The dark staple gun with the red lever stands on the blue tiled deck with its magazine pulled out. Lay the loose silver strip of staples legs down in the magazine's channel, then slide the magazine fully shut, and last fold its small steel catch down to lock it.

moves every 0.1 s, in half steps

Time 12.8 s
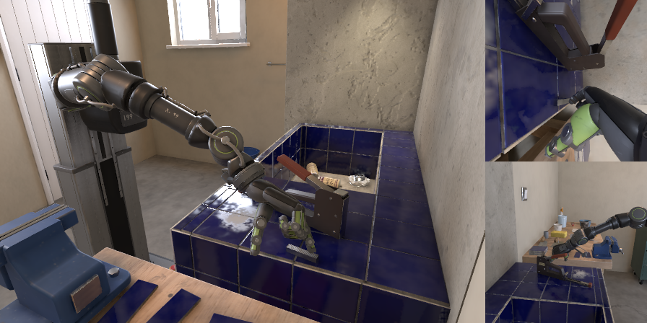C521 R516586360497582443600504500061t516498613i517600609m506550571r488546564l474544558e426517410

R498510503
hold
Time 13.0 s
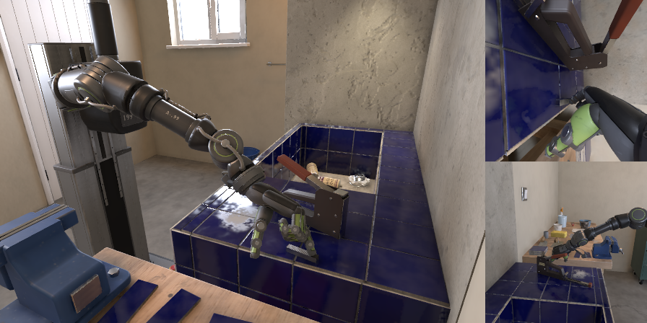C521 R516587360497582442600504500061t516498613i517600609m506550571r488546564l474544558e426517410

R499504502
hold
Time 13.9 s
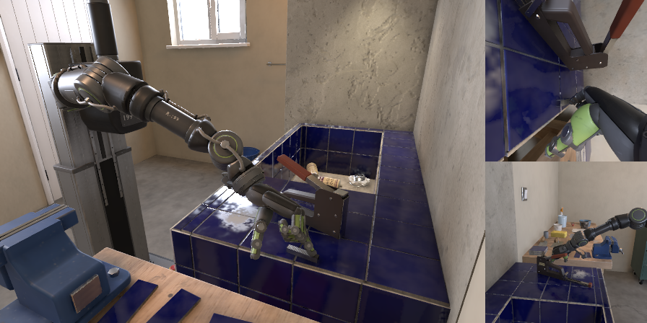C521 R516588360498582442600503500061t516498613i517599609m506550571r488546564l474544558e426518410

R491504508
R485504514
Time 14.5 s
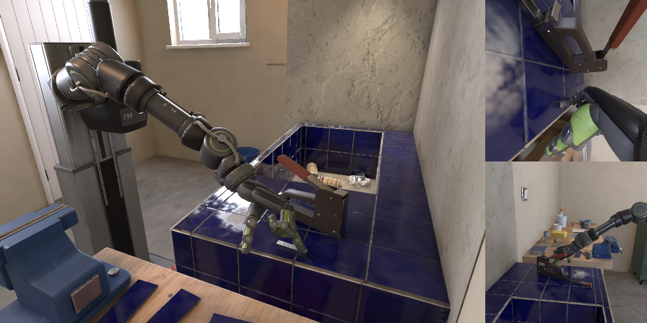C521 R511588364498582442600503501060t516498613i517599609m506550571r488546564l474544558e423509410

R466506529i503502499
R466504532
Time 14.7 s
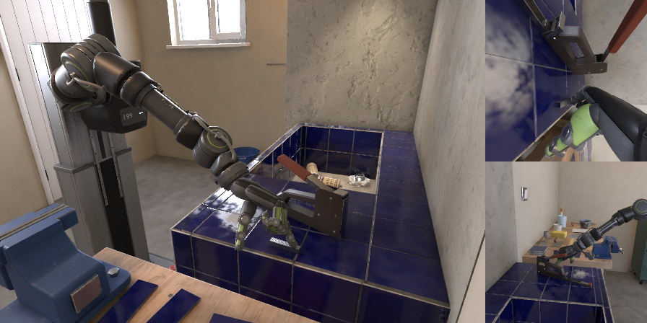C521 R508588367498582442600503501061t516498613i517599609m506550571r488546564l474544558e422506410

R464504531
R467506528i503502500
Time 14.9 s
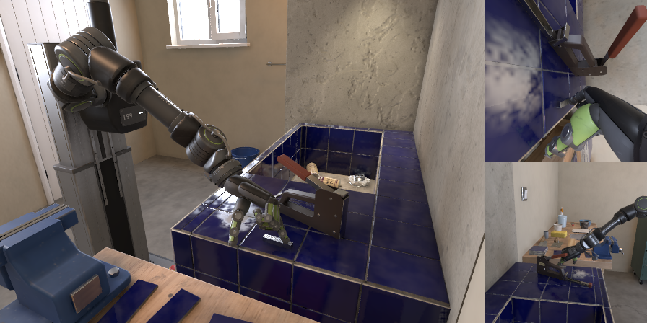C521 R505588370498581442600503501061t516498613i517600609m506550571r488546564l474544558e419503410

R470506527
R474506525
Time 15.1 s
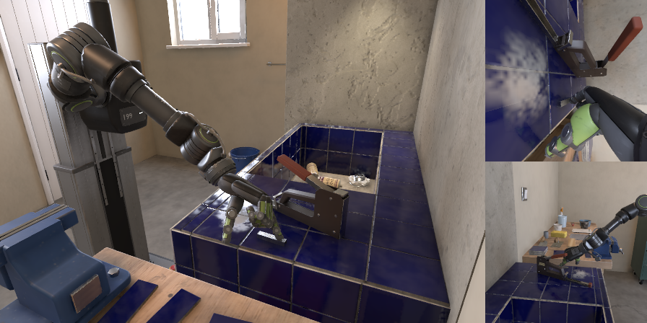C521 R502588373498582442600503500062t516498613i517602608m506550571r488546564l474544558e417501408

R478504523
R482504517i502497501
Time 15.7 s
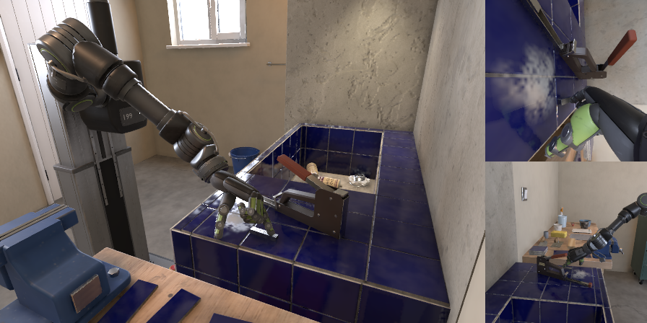C521 R498588376498582442600503500062t516498613i517603608m506550571r488546564l474544558e414500407

Ri503494502
R498500503t500503500i501494502
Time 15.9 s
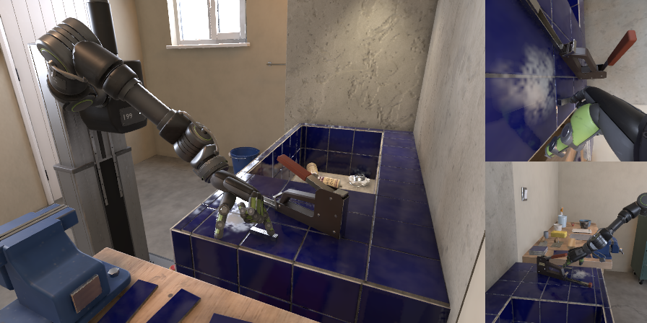C521 R498588376498582442600503501062t516498613i517602608m506550571r488546564l474544558e414500407

R496486502t500508500i500490504
R497470500500498503500t500511496i500489499
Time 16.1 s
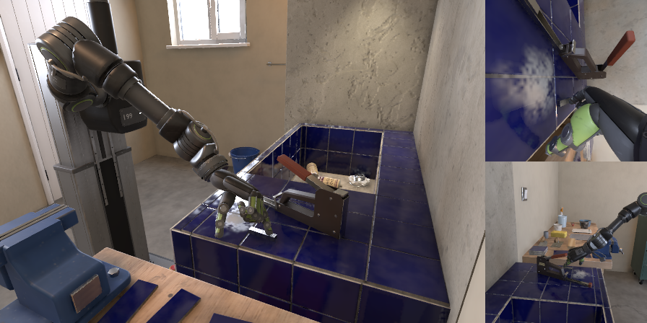C521 R498587376498582442600503500056t516502614i517597610m506550571r488546564l474544558e414498407

R500470503502492501500t501511491i502485488
R499482504503484500500t502512486i502489487
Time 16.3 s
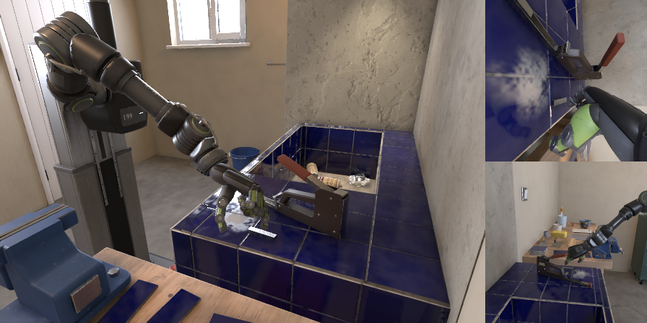C521 R498584376499582443600504503042t517510610i518586607m506550571r488546564l474544558e413496408

R500490503504476501500t502511487i502492490
R503492502508468503500t501509492i500498497
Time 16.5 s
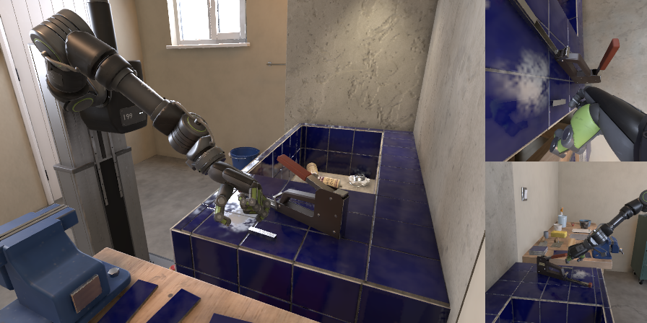C521 R498583376504583444599504512032t518518601i519581598m506550571r488546564l474544558e411495408

R510490503509468502500t500503497i500497500
R517482500504470498500t500501499i500499500
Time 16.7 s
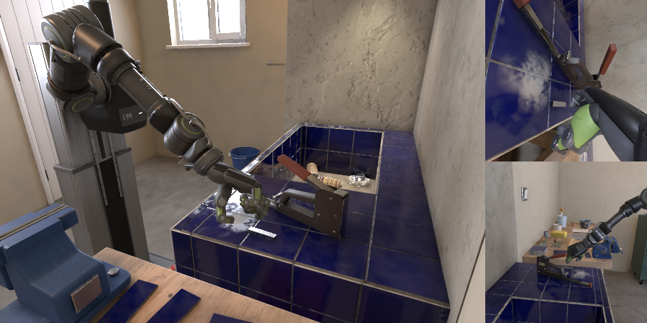C521 R499583376510585448597504525027t518521598i519579598m506550571r488546564l474544558e418491416

R520480503504468498500t500504499i500496499m500500499r500500499l500500499
R516490502507466500500t500502500i500499500m500499500r500501500
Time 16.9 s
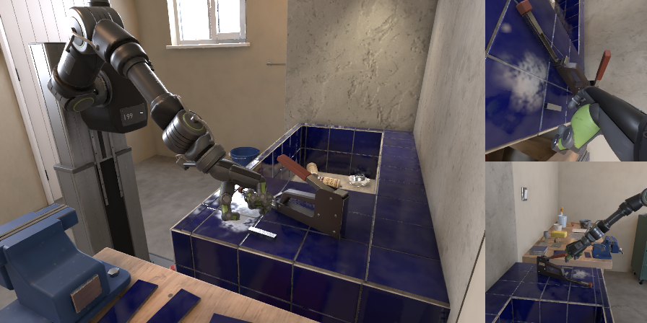C521 R502580376517585451593503537026t518522597i519578597m506550571r488546563l474544558e422491421

R517494500509466502500t500503499i500497499m500500499
R520494503509466502500t500499500i500501500m500500501r500500501
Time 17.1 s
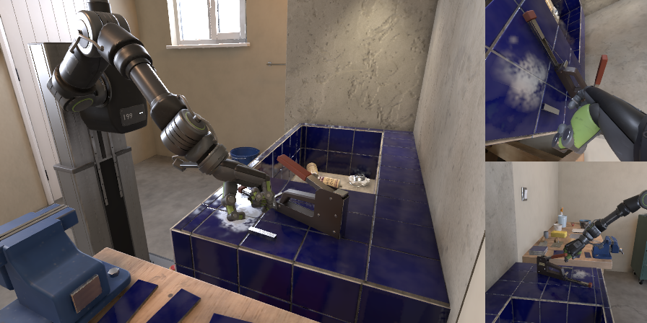C521 R504579376522587456587502548023t519524597i520577597m506550570r488547563l474544558e425494422

R521496506507466500500t500499500
R521496506507466500500
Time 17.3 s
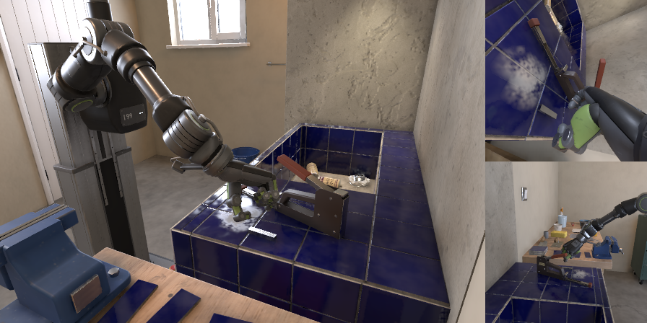C521 R507579377527588462580501560024t518523597i520577597m506550571r488546564l474544558e427498420

R516500502507464500500l500500501
R512504501507466500500
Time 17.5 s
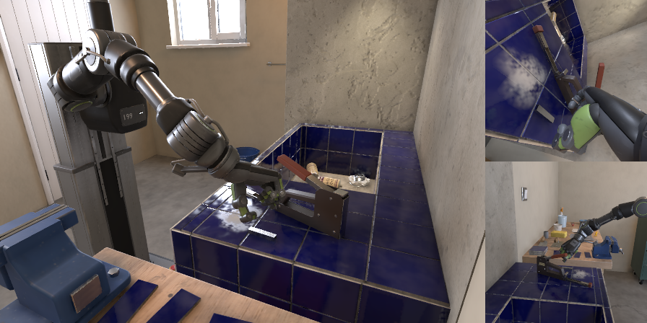C521 R509579377531589468571500570025t518523597i520578597m506550571r488546564l474544558e428504418

R508504503507472500500
R503502502506480499500
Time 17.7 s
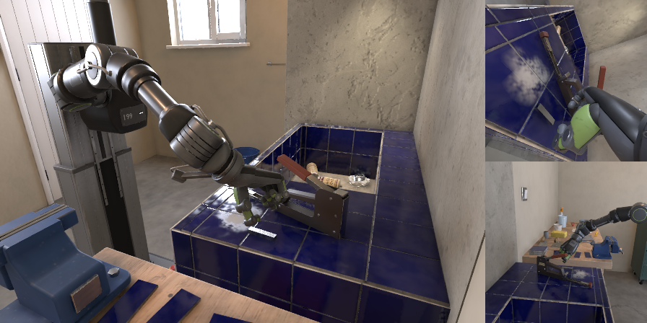C521 R510580377534590474563498578025t518523597i520578597m506550571r488546564l474544558e429510416

R499500504501488498500
hold
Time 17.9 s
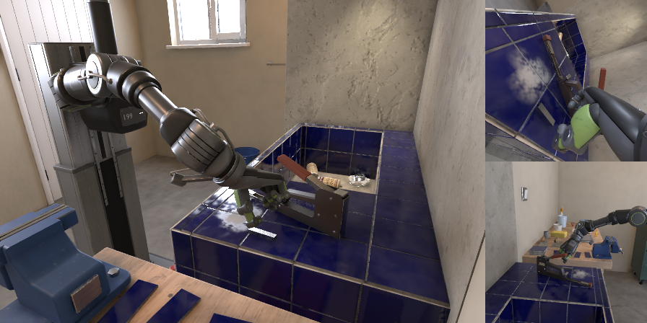C521 R510581377536590477559497581025t518523597i520578597m506550571r488546564l474544558e429514415

R499496502500500500500
hold
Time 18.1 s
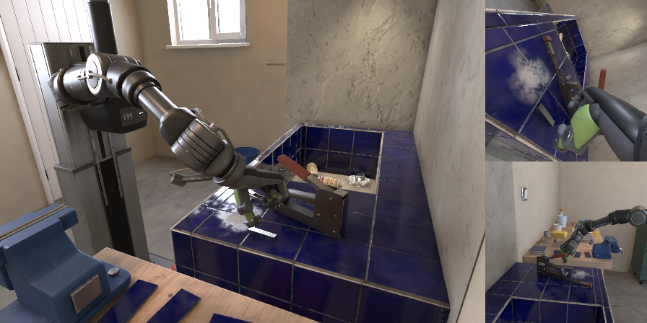C521 R510580377536590477559497581025t518523597i520578597m506550571r488546564l474544558e429514415

hold
R496518502500498500500t500501500i500499500
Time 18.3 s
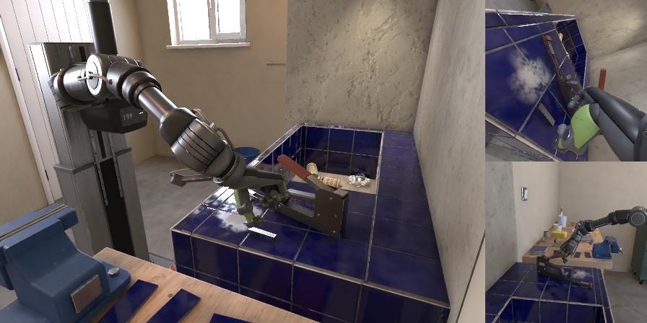C521 R510580377536591477559497581025t518523597i520578597m506550571r488546564l474544558e429514415

R493538502500496500500t500505500i500496500
R492544504
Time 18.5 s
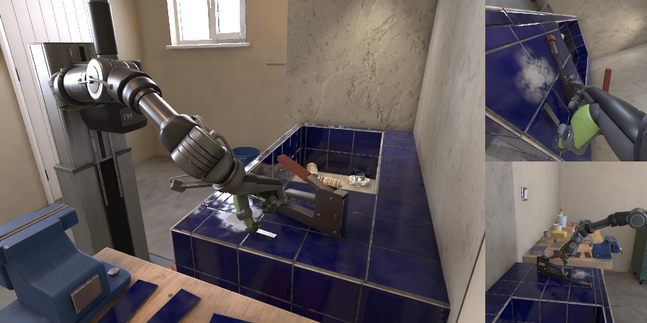C521 R509585377536591478558497582023t518524597i520576597m506550571r488546564l474544558e429517414

R494540505i501496500
R496530505t500502500i501496500
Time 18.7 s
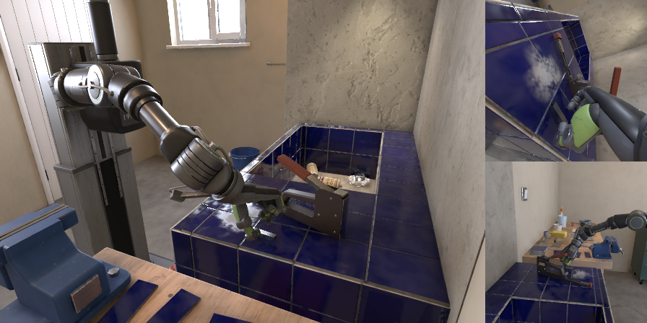C521 R509589377536591478557497582019t518527597i520574597m506550571r488546564l474544558e429519414

R496520505i500496500
R498508503t500502500
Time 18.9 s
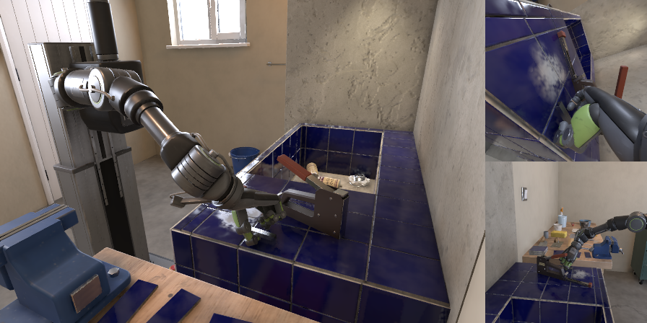C521 R508592377536591478557497582016t519528597i520571597m506550571r488546564l474544558e429521414

Rt500503500
R498500503500498500500t500502499i500497499m500500499r500500499l500500499
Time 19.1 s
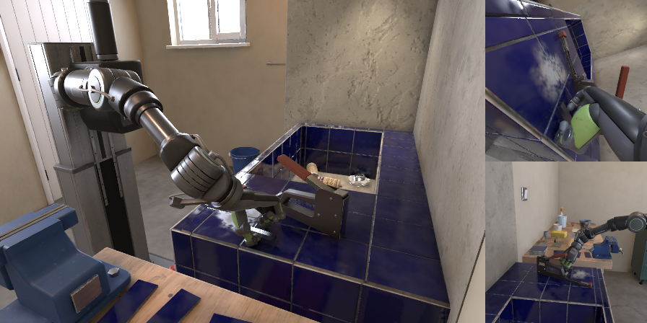C521 R508592377536591478557497582014t518529597i520570597m506550571r488546564l474544558e429521414

Rt501506497i501493498m500499497r500500497l500500498
R500500503t502509496i502491497l501500498
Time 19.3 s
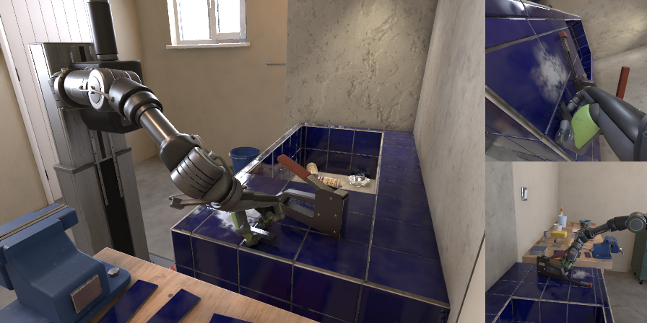C521 R508592378536591478557497582011t518532596i521567596m506550570r488546563l474544557e429521414

Rt500499501i499502501m500500501r500500501l500500501
Ri499506502l500500501
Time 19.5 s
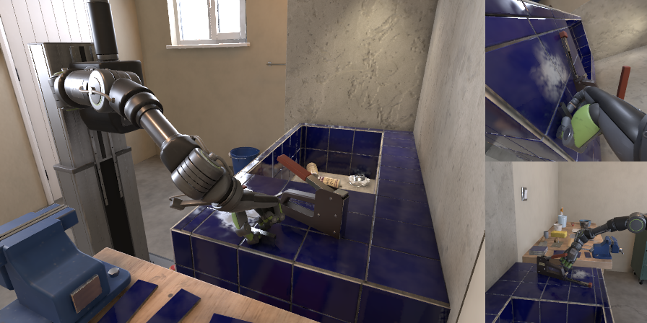C521 R508593378536591478557497582005t519536594i522564595m506549569r488546562l474544557e429522414

hold
Rt500501502i501496500
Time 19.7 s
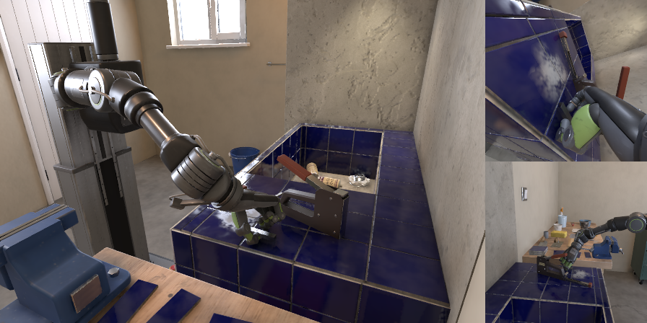C521 R508592378536591478557497582011t518532596i521569597m506550571r488546564l474544558e429521414

Rt500503501i500496500
Rt500503501i500496500
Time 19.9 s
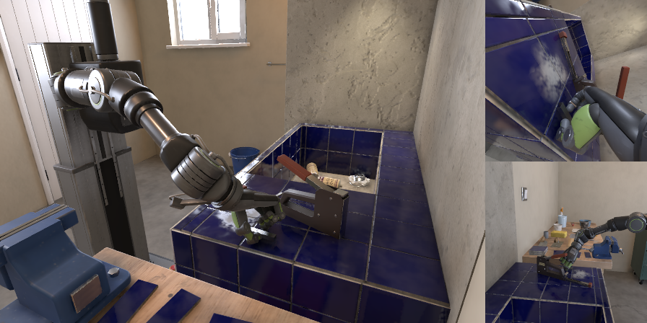C521 R508592378536591478557497582008t518534597i521565597m506550571r488546564l474544558e429521414

Rt500503500i500495499
Ri501495499
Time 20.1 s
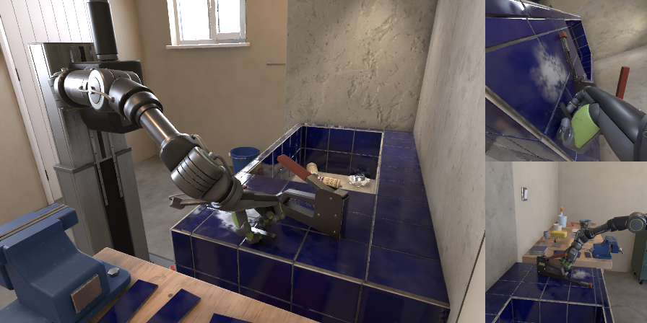C521 R508592377536591478557497582005t518535597i521564597m506550571r488546564l474544558e429521414

Ri501495499
Rt500498500i500499499
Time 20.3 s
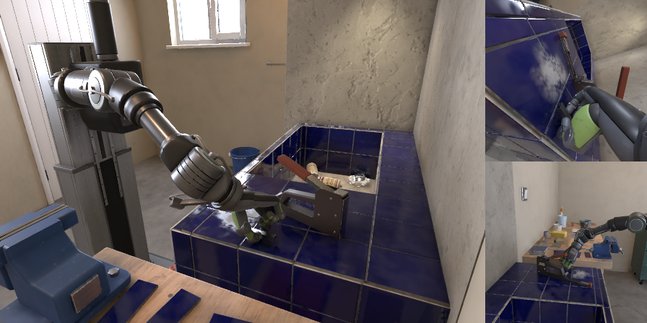C521 R508592378536591478557497582003t518536597i522561597m506550571r488546564l474544558e429521414

Rt501501499i500498498m500500498r500500498l500500499
Rt501502499m500499497l500500498
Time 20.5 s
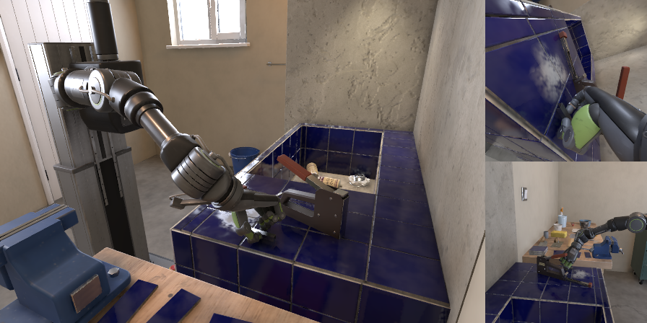C521 R508592378536591478557497582004t518535596i522561596m506550570r488546563l474544558e429522414

Rt501503499i500497499r500500498
Rm500500497r500500498l501500498
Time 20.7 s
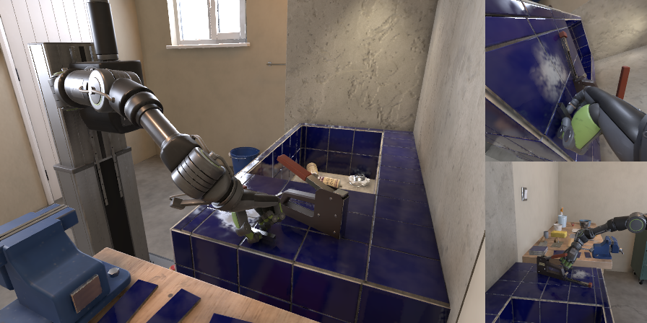C521 R508592378536591478557497582003t518536596i522561596m506549568r488546562l474544556e429522414

Rt501501500i501498499m500500497r500500498l501500498
Ri500499499r500500498
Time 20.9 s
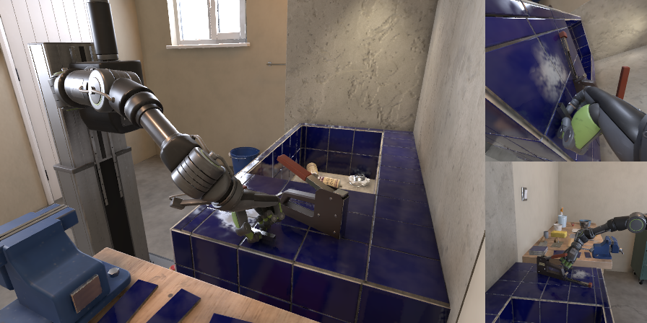C521 R508592378536591478557497582003t518536596i522561596m506549566r488546561l475544555e429522414

R499496502m500501498r500500498l500500499
R499490502m500501499
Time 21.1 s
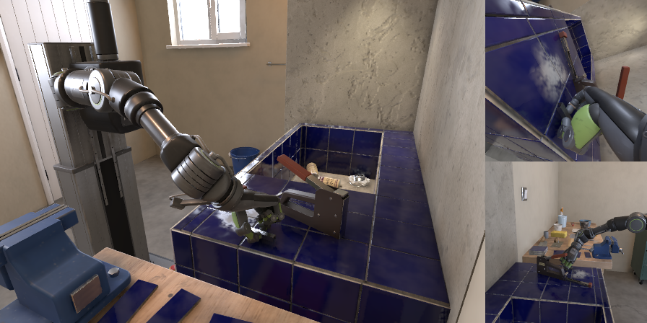C521 R508592378536591478557497582003t519536596i522561596m506549565r488546559l475544554e429521414

R499482502
R494474501
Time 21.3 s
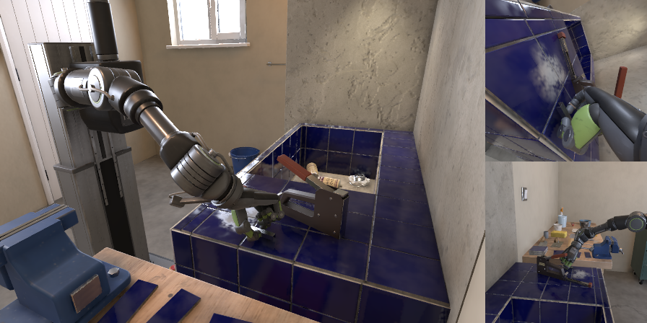C521 R508591377536591478557497582004t519536596i522561596m506550565r488546559l475544554e429520414

R486466505500502500500
R474458521500508500500e482416504
